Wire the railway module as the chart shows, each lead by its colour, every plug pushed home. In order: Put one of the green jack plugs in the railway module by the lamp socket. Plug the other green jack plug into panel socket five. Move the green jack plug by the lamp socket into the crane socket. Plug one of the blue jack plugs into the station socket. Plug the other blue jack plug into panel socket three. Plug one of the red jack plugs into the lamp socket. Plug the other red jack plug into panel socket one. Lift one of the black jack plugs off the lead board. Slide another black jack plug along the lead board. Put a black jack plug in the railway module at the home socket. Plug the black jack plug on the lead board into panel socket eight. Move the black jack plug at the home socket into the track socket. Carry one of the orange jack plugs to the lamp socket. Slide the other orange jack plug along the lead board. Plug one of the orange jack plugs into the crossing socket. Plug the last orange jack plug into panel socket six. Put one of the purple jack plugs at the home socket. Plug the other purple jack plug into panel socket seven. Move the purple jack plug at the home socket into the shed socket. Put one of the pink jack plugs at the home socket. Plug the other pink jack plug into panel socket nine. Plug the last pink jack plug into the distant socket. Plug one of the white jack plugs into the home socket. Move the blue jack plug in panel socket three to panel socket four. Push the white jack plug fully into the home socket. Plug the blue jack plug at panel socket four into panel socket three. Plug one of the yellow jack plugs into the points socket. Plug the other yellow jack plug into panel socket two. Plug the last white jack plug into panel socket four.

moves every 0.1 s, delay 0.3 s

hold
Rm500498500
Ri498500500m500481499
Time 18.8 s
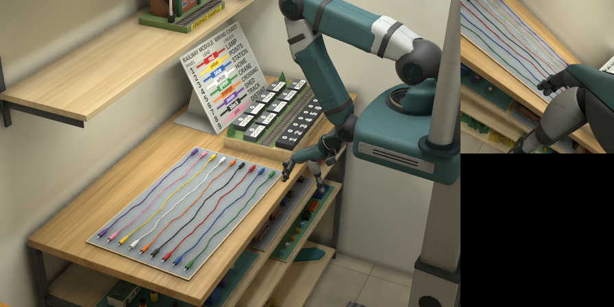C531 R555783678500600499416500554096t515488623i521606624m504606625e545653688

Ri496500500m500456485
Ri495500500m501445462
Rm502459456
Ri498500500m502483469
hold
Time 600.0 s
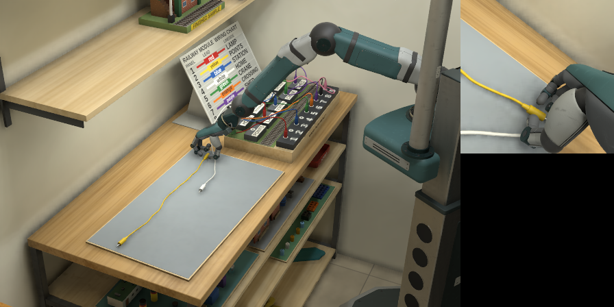C531 R484816765493599486411500546011t517529607i517565608m506544574e573701745

Rt500505500i500495500
hold
Ri501495500
Ri501495500
Rt500501500i501495500
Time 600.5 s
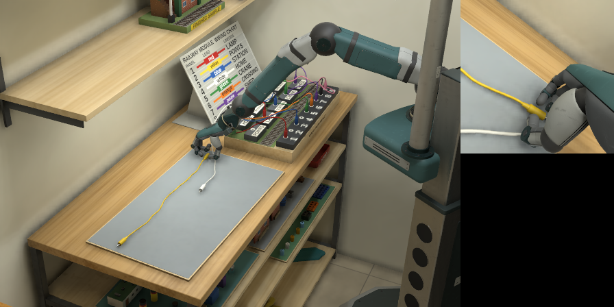C531 R484816765493599486411500546006t517532607i518562608m506544574e573701745

Rt500502500i500495500
Rt500499499i500499499
Rm500500498
R500501499501498500500
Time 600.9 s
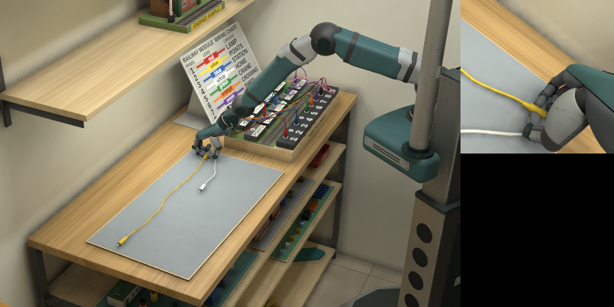C531 R484816765493599486411500546002t517534607i519557608m506544574e573701745

R500500499508489498500t500502499i500498500m500500497
R499500500515479495500
R499500500519474495500
R499501499520472496500
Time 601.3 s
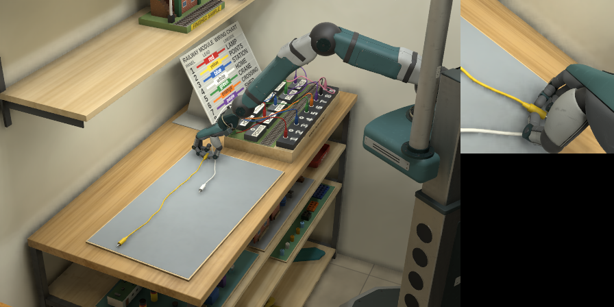C531 R484816765495599490409499541003t517533606i519557607m506544572e573701745

R500501499521472498500
R500501499522473499500
R500501499522474502500
R500502499523475504500
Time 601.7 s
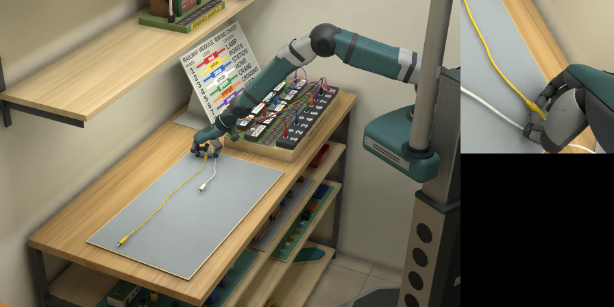C531 R483815766498597522400499498002t518534606i518557608m506544571e573701743

R501502499524477507500
R501502499525478509500
R501502500525481511500
R502502500525484512500
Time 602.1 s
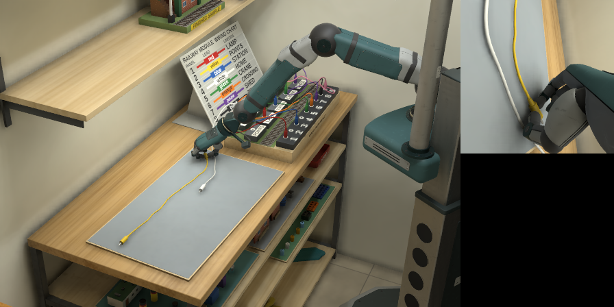C531 R482815766482587547406499467002t518534606i519557608m506544571e573700741

R502502500522487513500
R501502500519491512500
R501501500512495508500
R501501500
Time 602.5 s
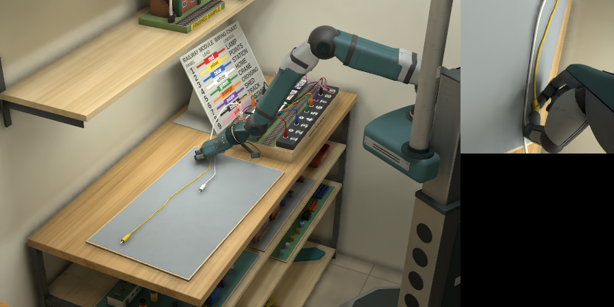C531 R482814767456562566417500445002t517534606i518557608m506544571e572703740

hold
hold
hold
R500495500t501502500i501496498m500500499
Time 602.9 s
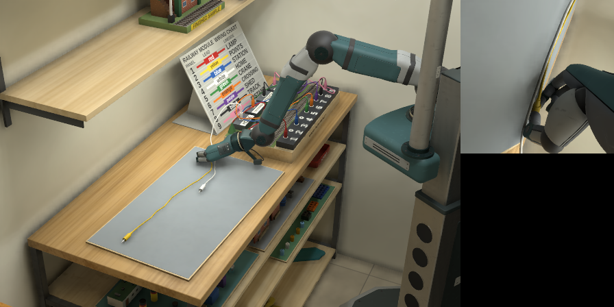C531 R482814767449551569419500441002t517534606i518557608m506544571e571705740

R500490500t501504499i501495497m500500497
R500486500t501503499
R500485500i500497498m500500497
R500485500m500500497
R500486501
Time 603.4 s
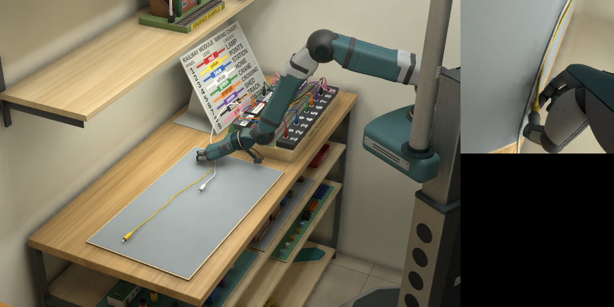C531 R482811767449551569419500441001t518534607i519556608m506544569e572703740

R500491500
hold
R500500500
hold
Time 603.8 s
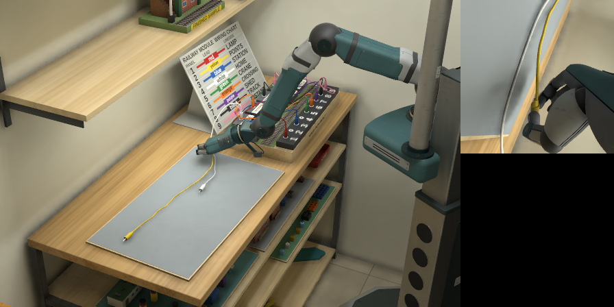C531 R482806767449551569419500441001t518534606i519556608m506544566e573698740

R500499500
R501491500499501500500
R502481501496502500500
R506473502488506501500
R511471503480511502500
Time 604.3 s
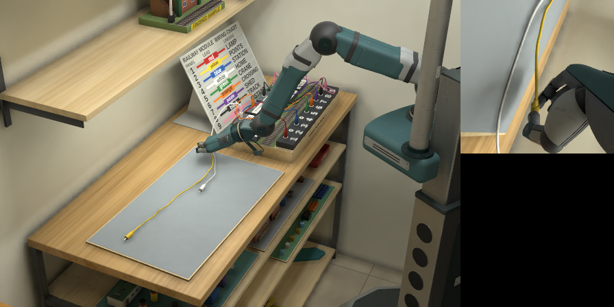C531 R482805767449551569419500441001t518534606i519556608m506544565e573697740

R513471505475514503500
R514472506474515503500
R515474506474516503500t500503499m500501499
R517476507475516503500
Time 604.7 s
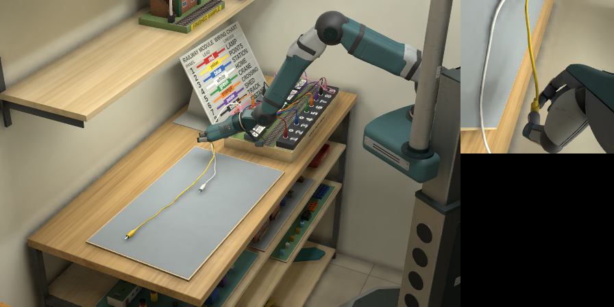C531 R485795767455564563413487452001t518534606i519556608m506544565e579685740

R518478509475517503500
R519480510475517503500
R520481510476518503500
R521482511476518504500
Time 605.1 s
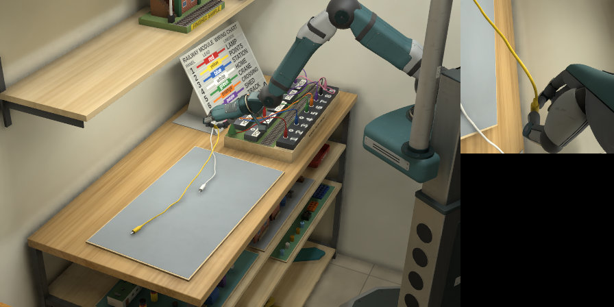C531 R492785769464582545407470481002t518534607i519556608m506545565e587675741

R522484512477519504500
R523487513477519504500
R524489514478519505500
R524492514478520505500
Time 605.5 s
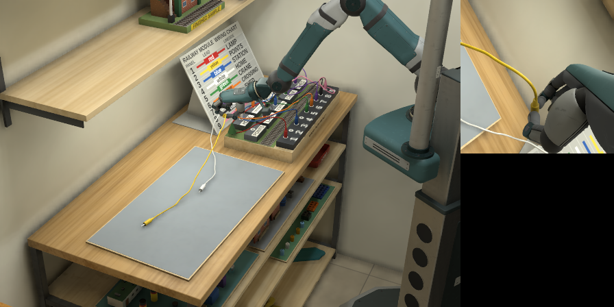C531 R500777772468592522408464517002t518534607i519556608m506545565e595667742

R525495514478520505500
R525498515478520505500
R526501516479521506500
R527504516480521506500
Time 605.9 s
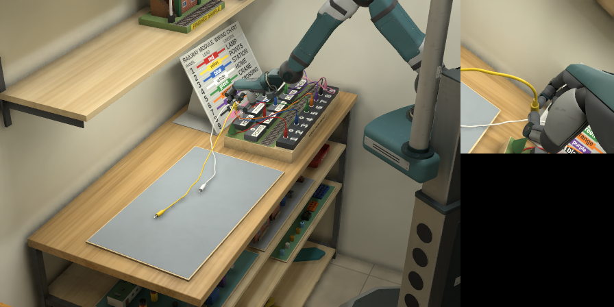C531 R510773776464593501421469553002t518534607i519556608m506545565e601661744

R527506516480521506500
R527508517481521506500
R525511517483519506500
R521514516487516505500
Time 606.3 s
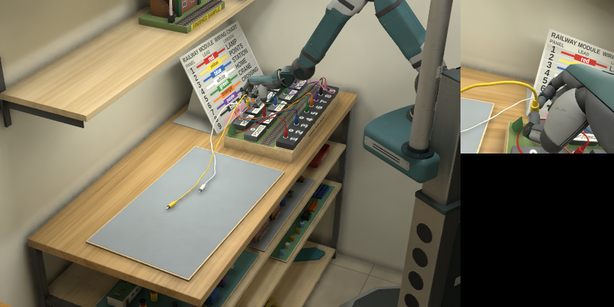C531 R521774781454588486443483581002t518534607i519556608m506545565e605659747

R515517514493510503500
R510517512497506501500
R505512508
hold
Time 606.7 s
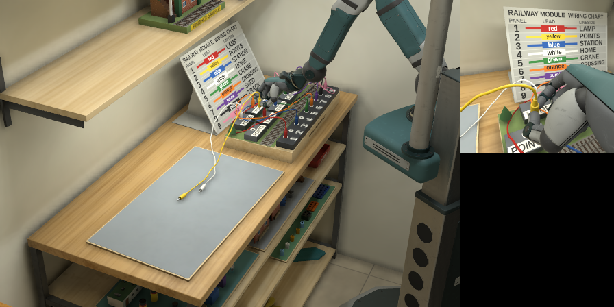C531 R529778787442579480467499594002t518534607i519556608m506545565e606661751

hold
hold
R495506499502499501500
R490513497503497502500
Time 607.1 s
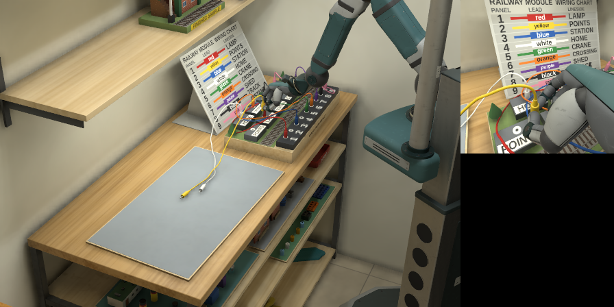C531 R531782790441579481470500595002t518534607i519556608m506545565e604663753

R487517496503497502500
R487516496502497502500
R488516495502497502500
R488516496502497502500
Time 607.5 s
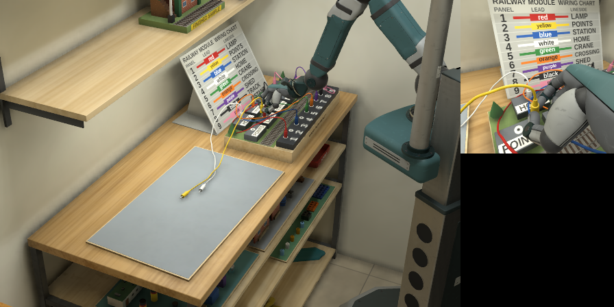C531 R529786789441578482467497594002t518534607i519556608m506545565e600667755

R492514497502498502500
R496510499
R499507499t499503498
R500506500
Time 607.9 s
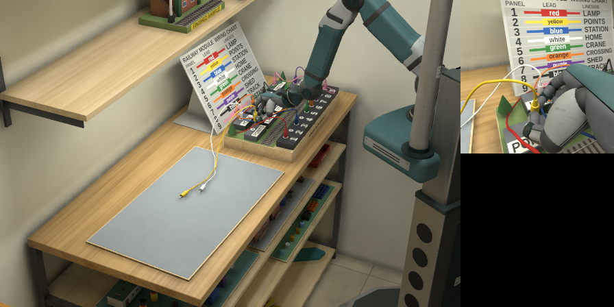C531 R523793788439578482464494593002t518534607i519556608m506545565e594674756

R500505500
R500504500
hold
hold
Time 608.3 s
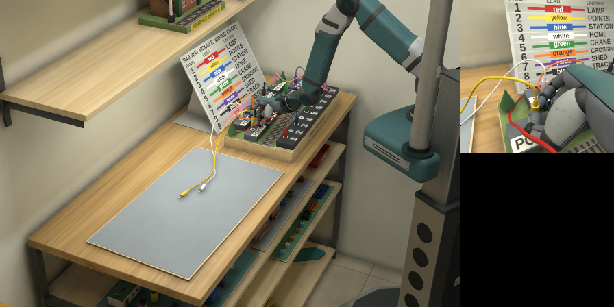C531 R523796787439577482464493593002t517534606i518557608m506545565e592676757

hold
R500502500
hold
R500502500t501504498i501495498
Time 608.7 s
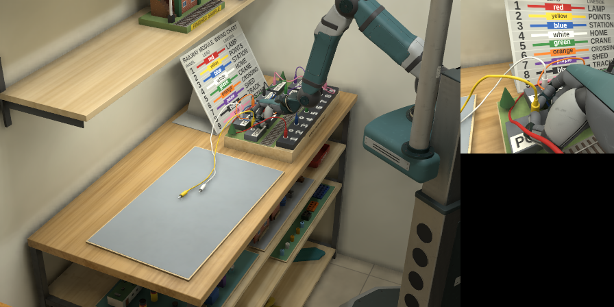C531 R523796787439577482464493593002t517534606i518557608m506545565e592677757

Rt501505498m500500499
Ri501494497
Rt500506497i501493497m500500499
Rt501509495i502491495
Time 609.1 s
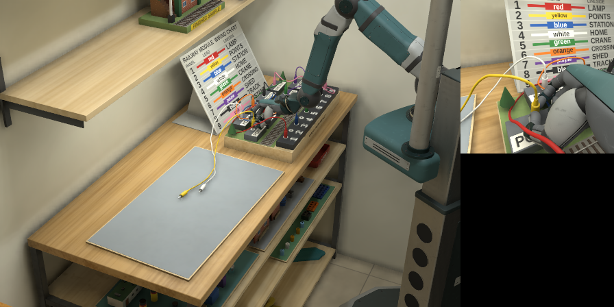C531 R523797787439577482464493593002t518534606i519557608m506545564e592677757

Rt502515492i503485491
Rt502520489i504482488
R500502500t502520488
R500504500i504481487
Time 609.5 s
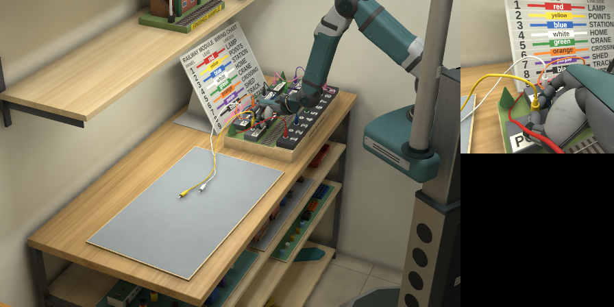C531 R523797787439577482464493593002t518534606i519556608m507545563e592677757

R500506500
R500507499m500500499
R501507498
R501507498
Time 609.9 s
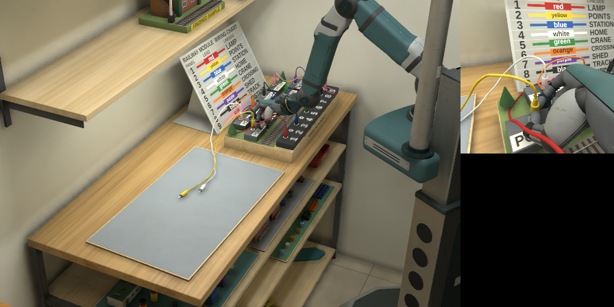C531 R523797787439577482464493593001t518534607i519556608m507545563e591678757

R500508498
R499507498
R499508499
R499508501
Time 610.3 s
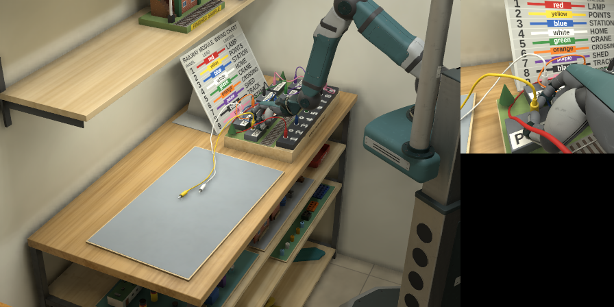C531 R523798787438577482464492593001t518534606i519556608m507545563e591679758

R500508501
R501508501
R502508500
R502508499
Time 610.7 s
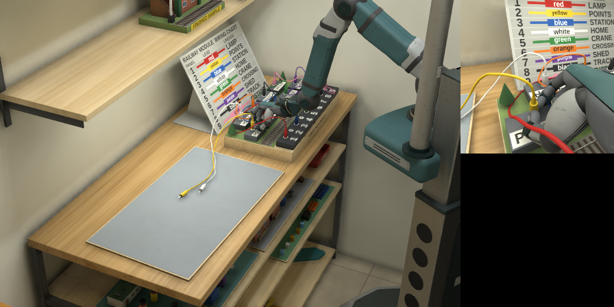C531 R523799787438577482464492593001t519534606i519556608m507545562e591679758

R501507497
R500506497
R500507498
R500507499
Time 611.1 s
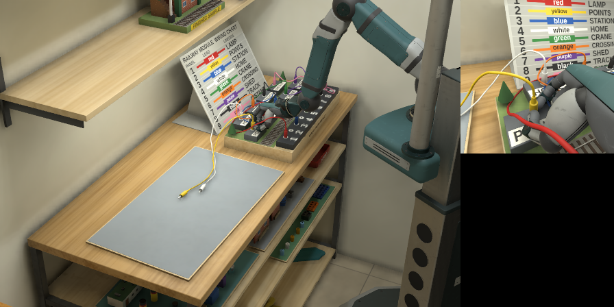C531 R523800787438577482464492593001t519535606i518556608m507545562e590680758

R500504500
R500502500
hold
hold
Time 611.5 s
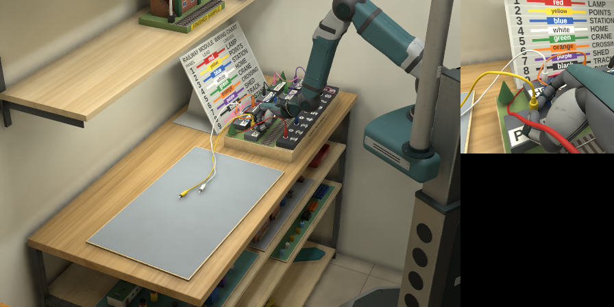C531 R523800787438577482464492593001t519535606i518556608m507545562e590680758

hold
R499501500
Rt500514492i503487491m500500503
R499500500t499504498i500499497m500499506
R500499500t498495500i499508499m500499510
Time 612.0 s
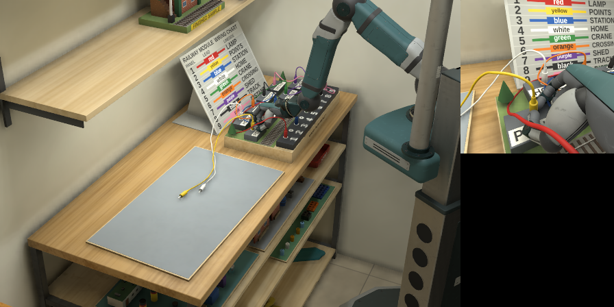C531 R523800787439577482464493593001t519535606i518556608m507545562e590680758

R505497502500501500500t499494501i499509500
R511495504500502500500t499493501i499509500
R516495506500503500500t500497500i500503500m500500502
R518494507500503500500m500500502
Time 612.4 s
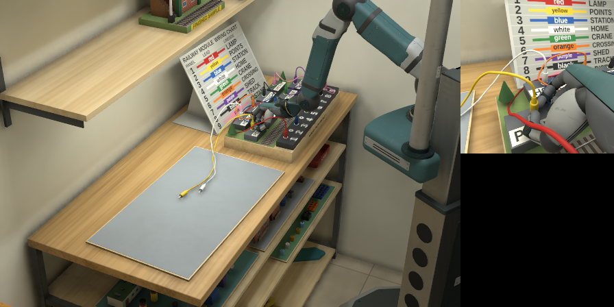C531 R523799787439577482464493593007t518532606i518562607m507543572e591679758

R519492508500503500500
R519489507500503500500
R517483507500503500500
R514480506500503500500
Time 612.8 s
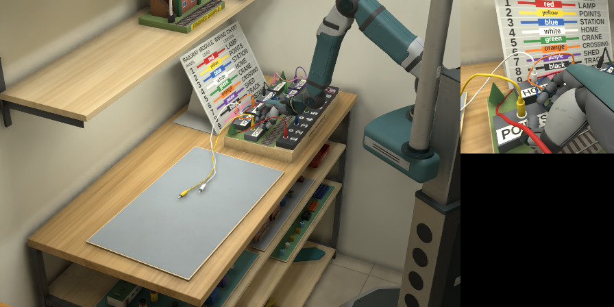C531 R530797790438577485467493594011t517529606i518566607m507543574e594675759

R508486504
hold
R500500500
hold
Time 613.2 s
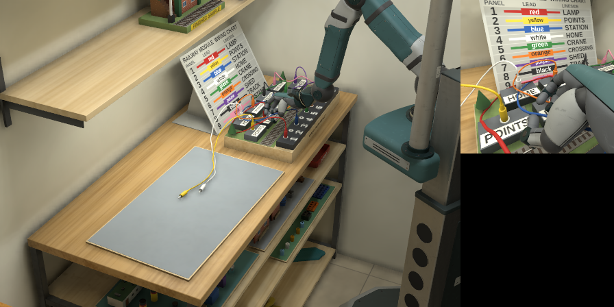C531 R536790792437577487471493596011t518529606i518566607m507544575e600669758

R501497500
R502480501
R501461500
R498451495500499500500
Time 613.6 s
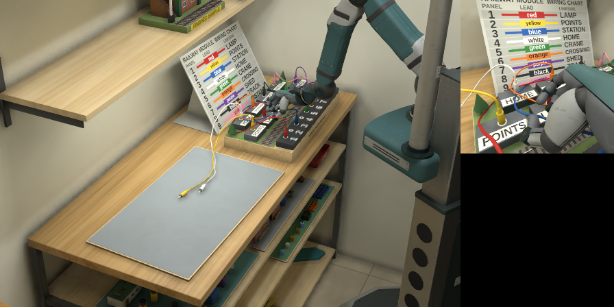C531 R536790792437577487472493596011t518529606i518566607m507544575e600669758

R491452487499497499500
R478462474499493499500
R467474461499490500500
R460487453499488500500
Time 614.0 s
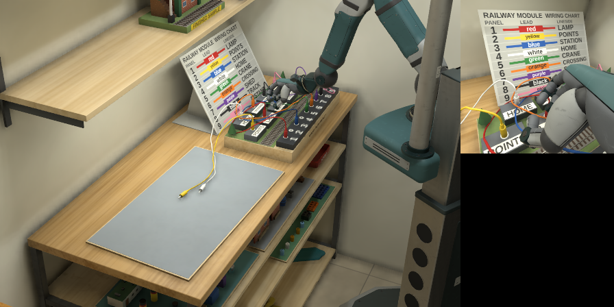C531 R536774791438577487471493595011t518529606i518566607m507544575e611657749

R458496451498488500500
R457503450498488500500
R458509449498488500500
R458514449499489499500
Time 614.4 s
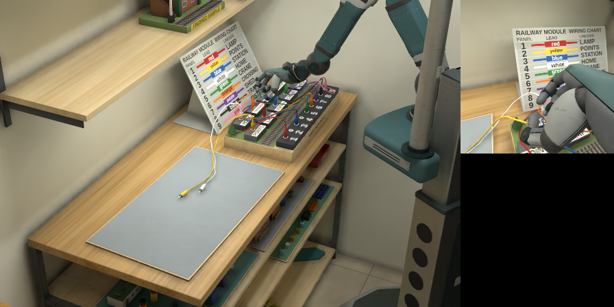C531 R523765776441577477457494590011t518529606i518566607m507544575e611655741

R459517450498489499500
R459519451498490500500
R460520451499490500500
R460520452499491500500
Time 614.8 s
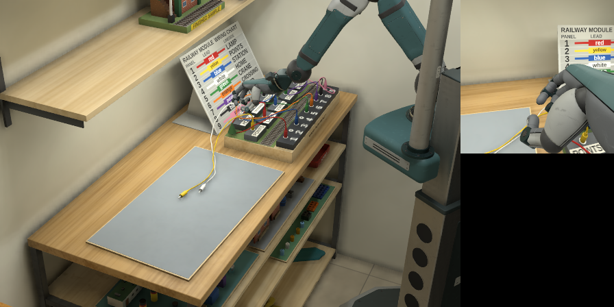C531 R506769756447577466443497582011t518529606i518566607m507544575e600660736

R461522453498492500500
R464527456498493500500
R468531461499494500500
R477536471500495500500
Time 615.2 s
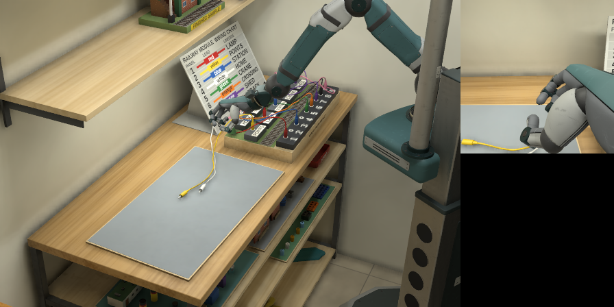C531 R487778733453577457432499573011t518529606i518566607m507544575e588671730

R485539481500497500500
R490542487500498501500
R493541491
R497527496
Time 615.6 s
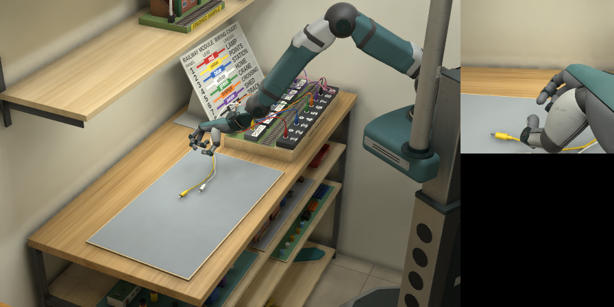C531 R477790721457577453427500568011t518529606i518566607m507544575e577684725

R499510499500500500500
hold
R501500500
hold
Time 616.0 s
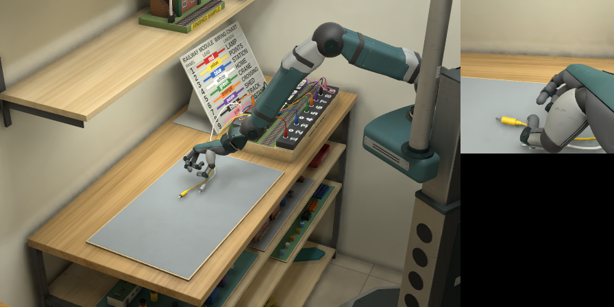C531 R475803718457577453426500567011t518529606i518566607m507544575e573694725

hold
R494506493500499500500
R488513486500497500500
R485517481501496499500
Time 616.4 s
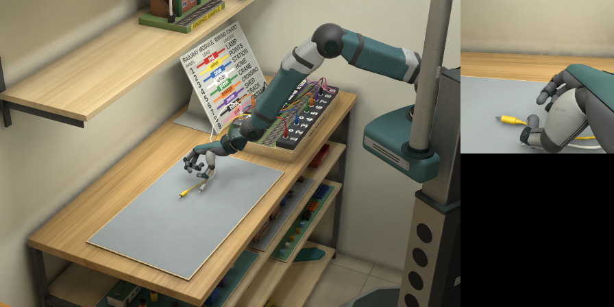C531 R475803718457577453426500567011t518529606i518566607m507544575e573694724

R485515483501497499500
R488515486500497500500
R492516490
R496515495500499500500
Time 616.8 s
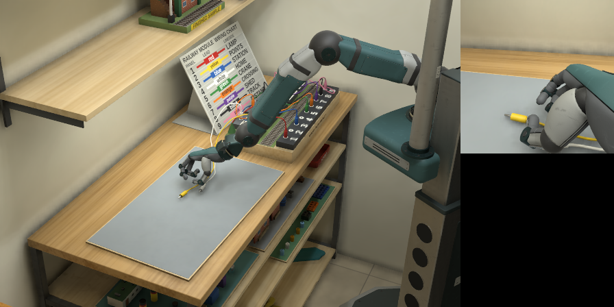C531 R470808712460578452423500564011t518529606i518566607m507544575e570702721

R499512499
hold
R501502501
hold
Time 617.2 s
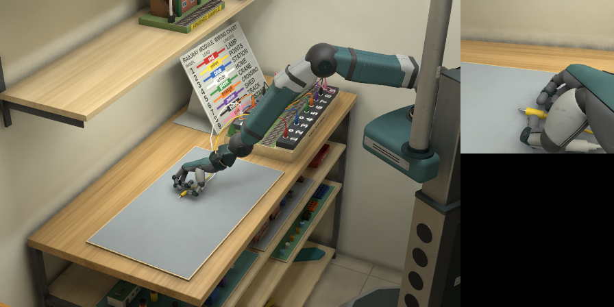C531 R467815709461578451422500562011t518529606i518566607m507544575e568708720

R500501500
Rm499500500
hold
hold
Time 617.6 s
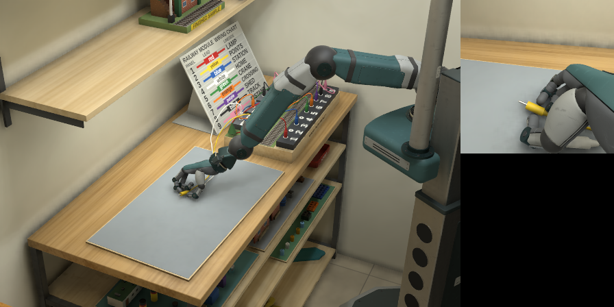C531 R467815709461578451422500562011t518529606i518566607m507544574e568709720

hold
Rt500501500i500499500
Rt500505500i500496500
Ri500496500
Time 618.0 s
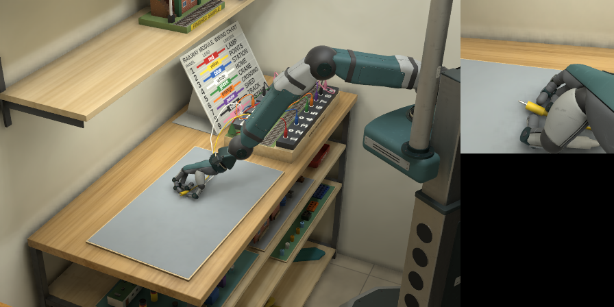C531 R467816709461578451422500562011t518529606i518566607m506544574e568709720

Ri500495500
Ri500495500
Rt500501500
Rt500497500i501495500
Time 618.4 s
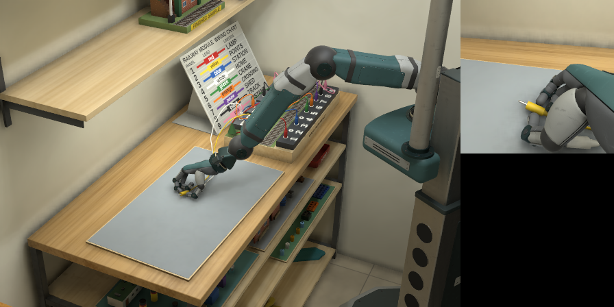C531 R467815709461578451422500562005t518533606i518562608m506543574e568709720

Ri501495500
Rt500500499i500499499
R500501500495504505500t500502500m501500498
R501502500487509511500t500503500i500500499
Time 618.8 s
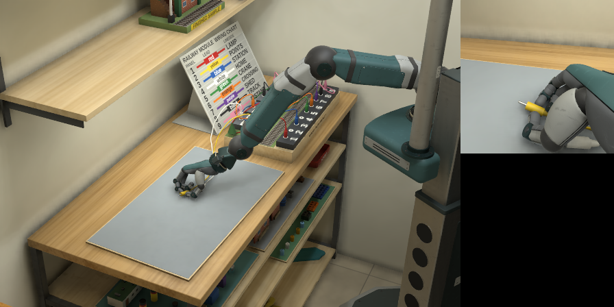C531 R467815709461578451422500562004t518532606i519557608m506543574e568709720

R501502500487509511500m500500498
R501502500493504507500m500500499
Rm500500499
hold
